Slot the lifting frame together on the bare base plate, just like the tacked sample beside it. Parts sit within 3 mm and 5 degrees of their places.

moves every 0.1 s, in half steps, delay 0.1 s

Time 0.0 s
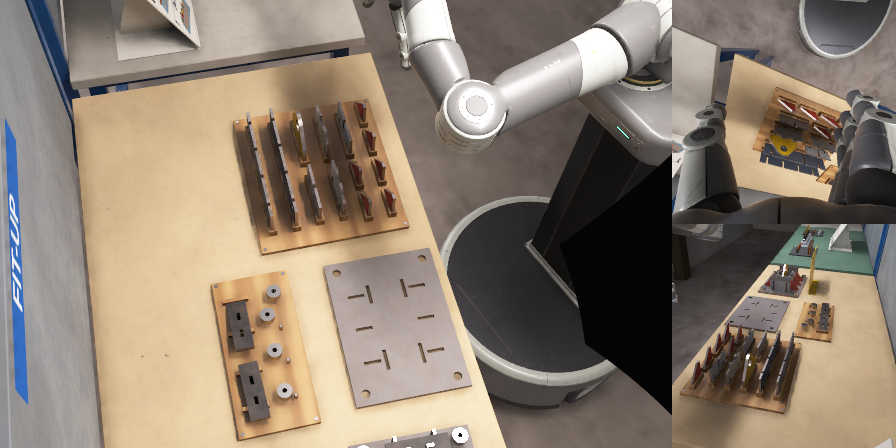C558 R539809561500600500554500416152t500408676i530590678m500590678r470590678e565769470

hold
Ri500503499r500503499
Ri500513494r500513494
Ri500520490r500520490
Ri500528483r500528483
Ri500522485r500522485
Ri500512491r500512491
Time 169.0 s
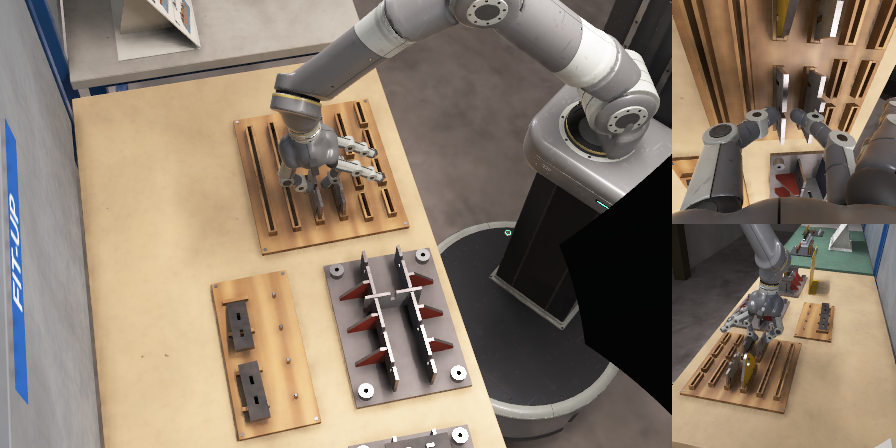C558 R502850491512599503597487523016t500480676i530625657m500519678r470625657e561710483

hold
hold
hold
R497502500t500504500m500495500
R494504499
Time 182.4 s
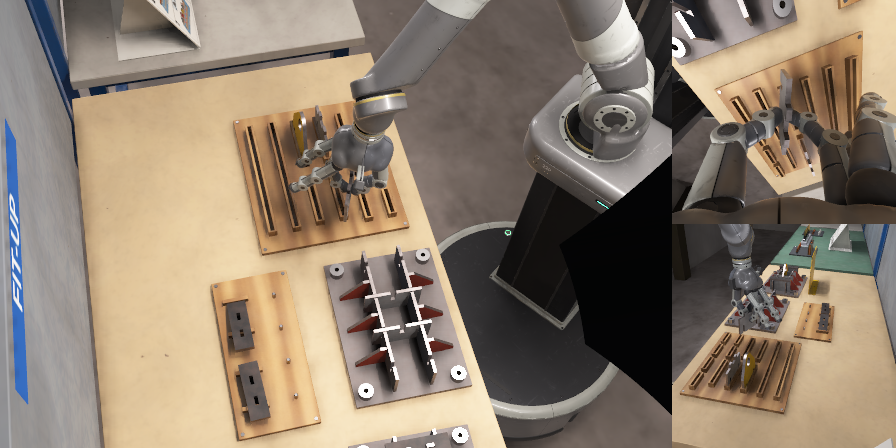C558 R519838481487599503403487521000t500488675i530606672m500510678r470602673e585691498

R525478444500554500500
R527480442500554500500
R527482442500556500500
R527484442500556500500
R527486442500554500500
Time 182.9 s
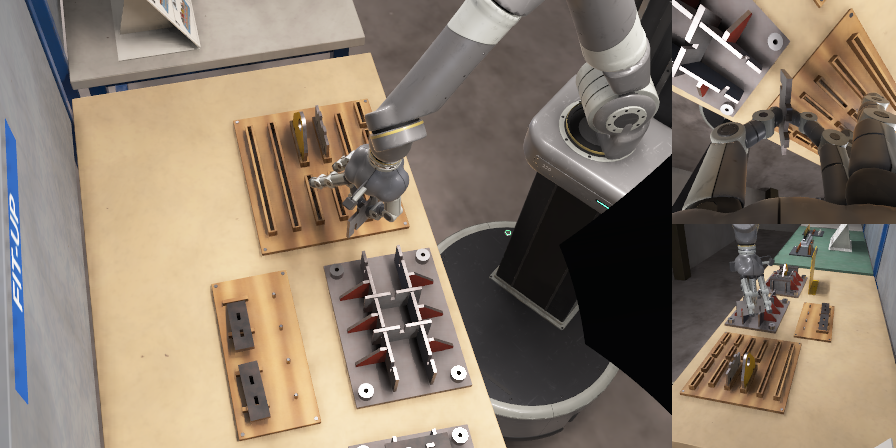C558 R527833465490599509427487567000t500488675i530607671m500510678r470598675e591688485

R525488444500554500500
R524492445500552500500
R523498450500548500500
R520506460500540500500e490508480
R514512469500530500500
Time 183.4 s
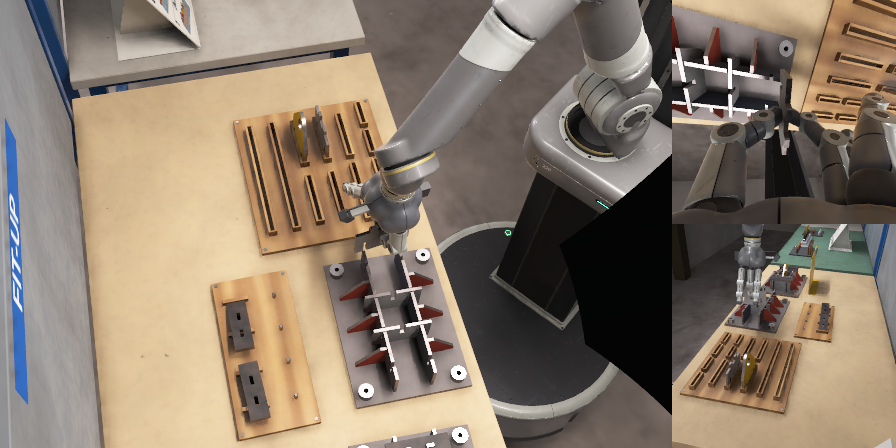C558 R534831451495599513468486594000t500488675i530607671m500510678r470598675e593688476

R507518482500518500500
R504522492
R502518499
R500510500
R500504500
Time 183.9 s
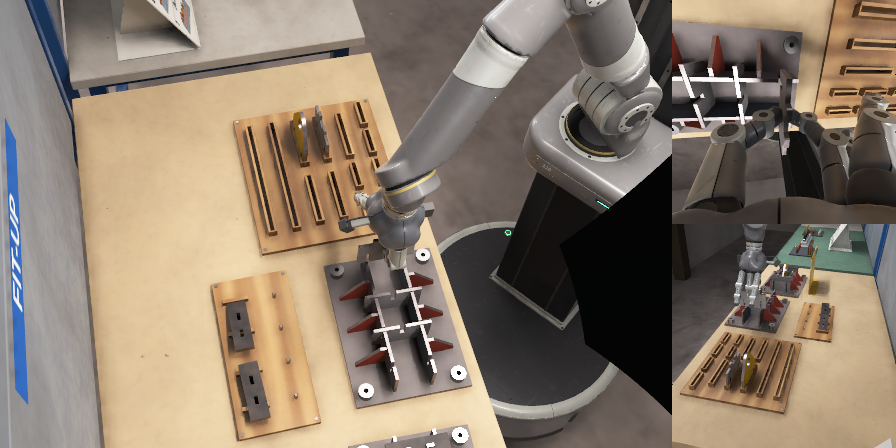C558 R535836447497599513479486597000t500488675i530607671m500510678r470598675e589691472

hold
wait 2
R500500500
R503504500
R503508500499500498500
R500508500
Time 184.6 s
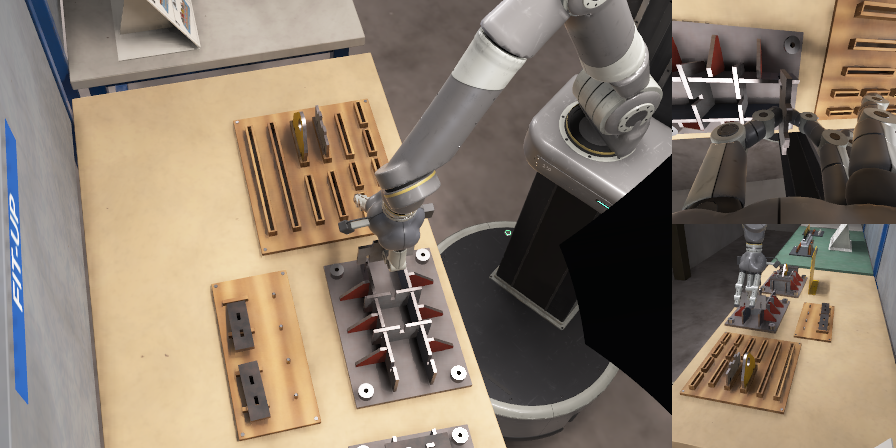C558 R535837447497599513479486597000t500488675i530607671m500510678r470598675e588691472

R500508500
R500508500
R500508500
R500508500
R500508500
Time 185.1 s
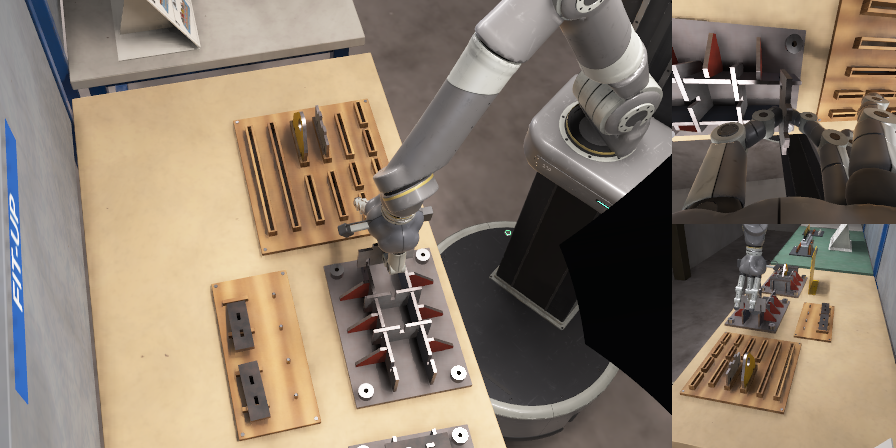C558 R535840447498599513479487597000t500488675i530607671m500510678r470598675e586692471

R501508502
R501508502
R500510500
R500510500
R500508500
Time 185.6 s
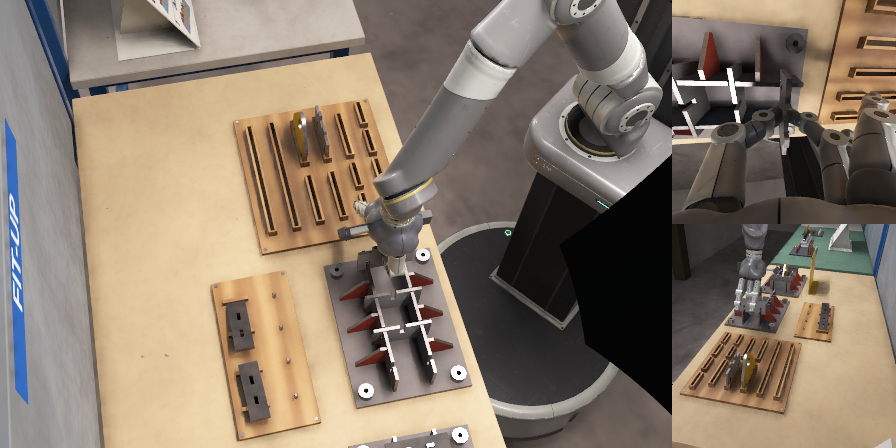C558 R536843447498599513479487597000t500488675i530607671m500510678r470598675e584694470

R500506500
R500508500
R500508500
R500508500
R502508499
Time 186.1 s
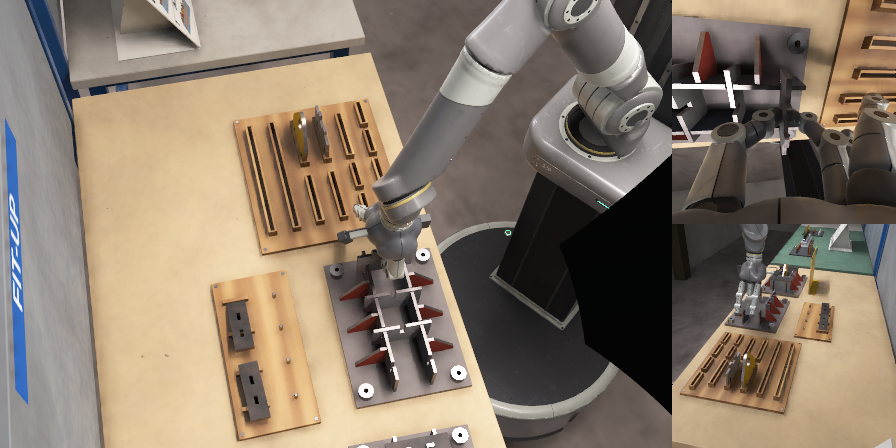C558 R535846447498599513479487597000t500488675i530607671m500510678r470598675e583695468

R502508499
R500508500
R500508500
R500508500
R500510500
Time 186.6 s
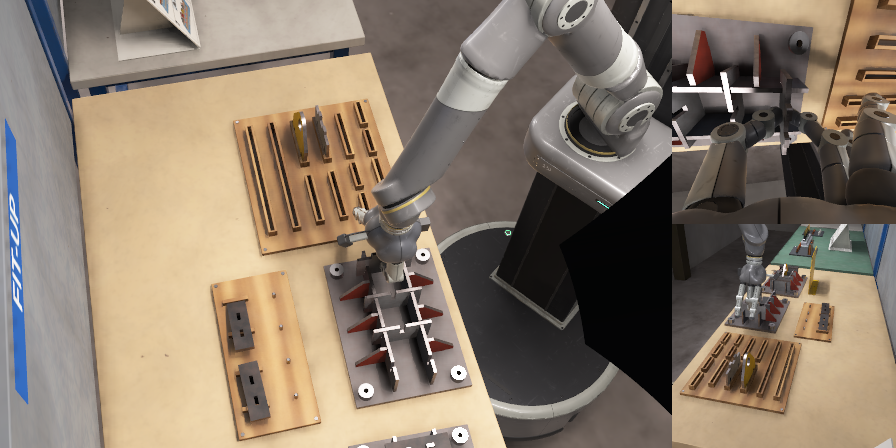C558 R535849447498599513479487597000t500488675i530607671m500510678r470598675e581697467

R500510500
R500508500
R500506500
R501508502
R500508500
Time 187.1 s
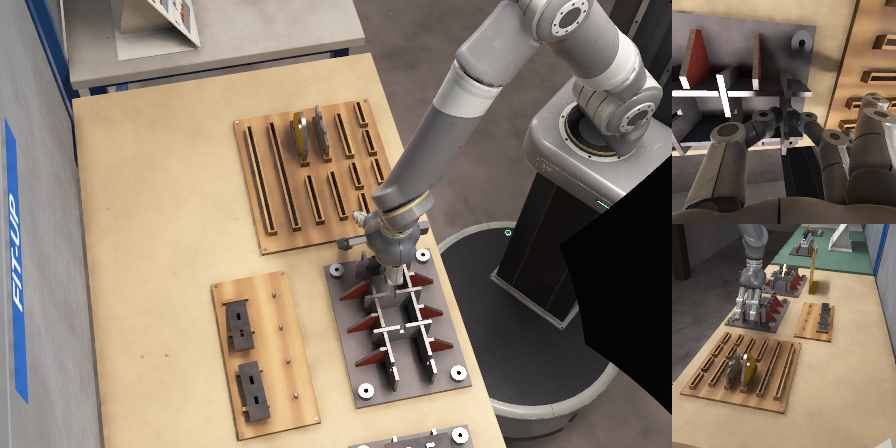C558 R535852447498599513479487597000t500488675i530607671m500510678r470598675e579698466

R500508500
R500508500
R502508499
R502506499
hold
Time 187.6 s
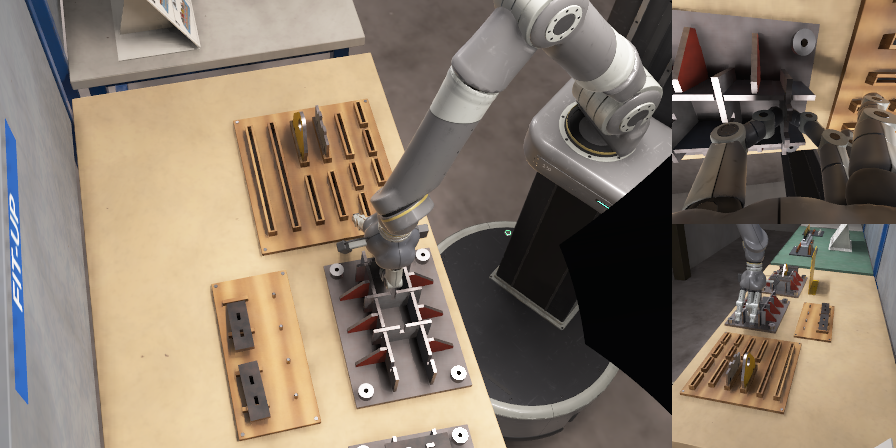C558 R535855447498599513479487597000t500488675i530607671m500510678r470598675e577700465

hold
R500504500t500512495i500501500m500480491
Rt500500501m500499500
R500502500t500498500m500501500
R500498500t500497500m500502500
R501486502t500496499i500499501m500503499
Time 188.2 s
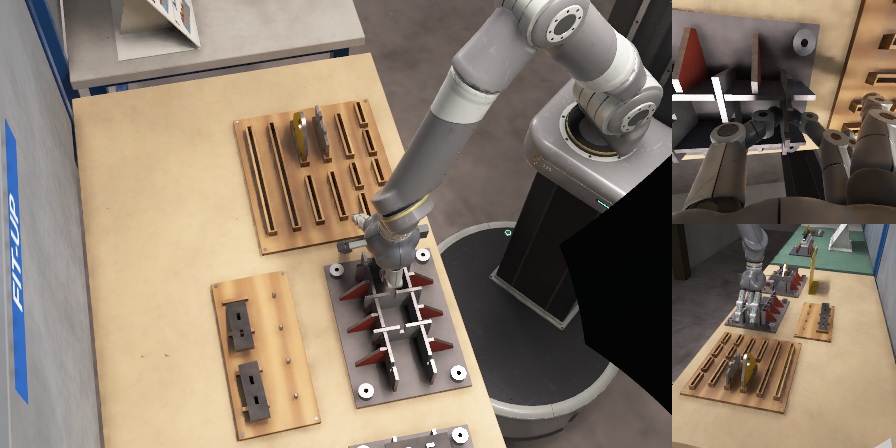C558 R535855447497599513479487597002t500487676i530607671m500512679r470598675e578700464

R503468500t500493499i500504497m500507499r500508496e517482520
R502446499t500493500i500510492r500515491e532472529
R498432504t500495500i500507495r500519487e541466532
R492436516500492500500i500516488r500515489
R484448532500482500500i500513490r500512491
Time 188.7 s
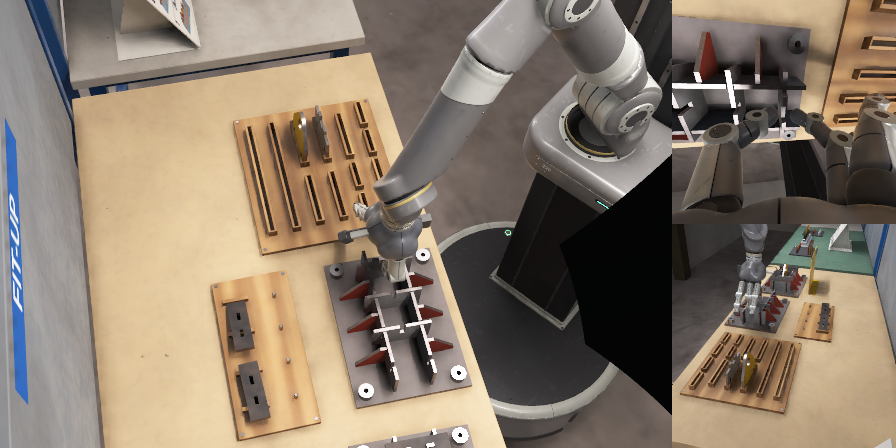C558 R535844447497599513479487597017t500479675i530611668m500519678r470611668e584694470

R473462550500472500500r500508494
R465472566499464498500i500504496r500505496
R462478576500458497500r500502498
R457480579500454500500i500502498
R457482579500454500500
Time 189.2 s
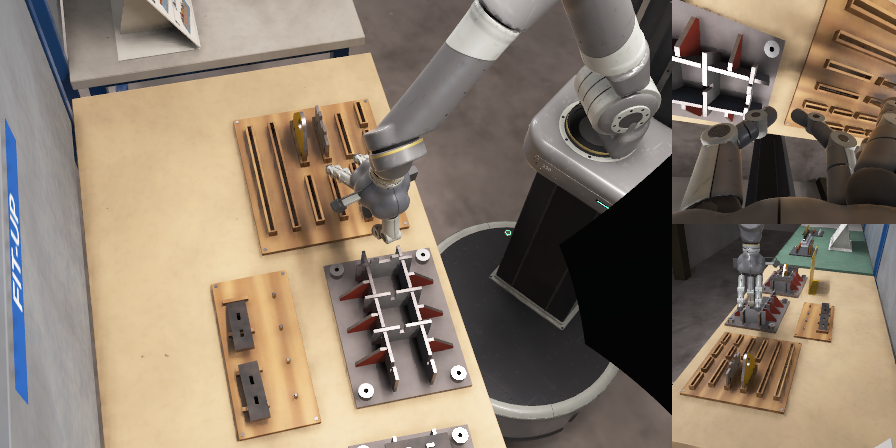C558 R528833462494599511452488587018t500478675i530623658m500520678r470624658e590689481

R458484581500454500500
R457486582501454502500
R458488584501454502500e494504552
R458490581500454500500
R457490582500454500500
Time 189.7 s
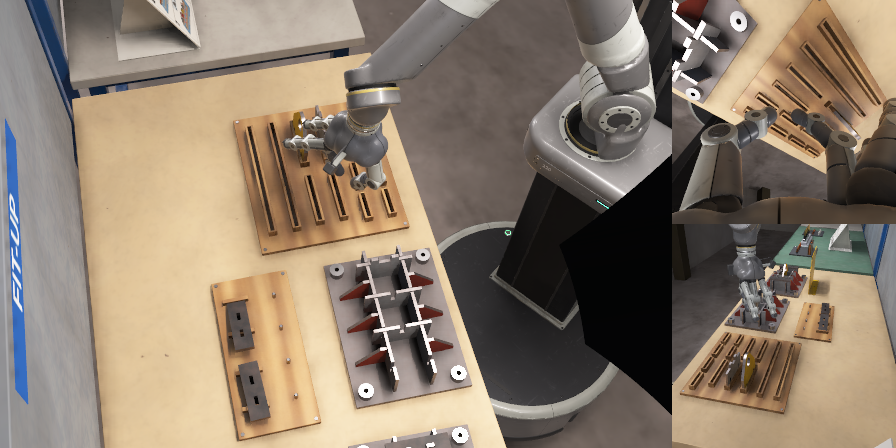C558 R516829485489599507419487557018t500478675i530625657m500520678r470624657e589689494

R458492581500454500500
R458492581500454500500
R457496582500454500500
R457498582501454502500
R460500580501456502500
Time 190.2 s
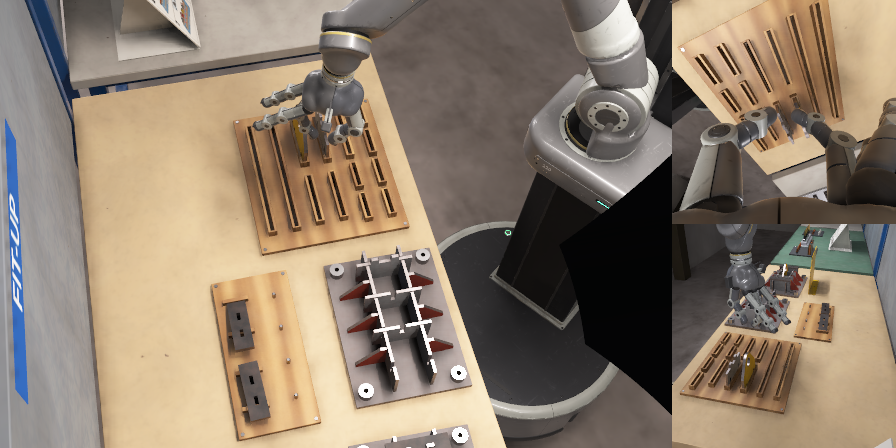C558 R504827507488599501402488516018t500478675i530625657m500520678r470624657e586692509

R462502573500458500500e484530562
R468508561500466500500e483530555
R476514548500474500500e484526542
R485520526501484502500
R492522513501492502500
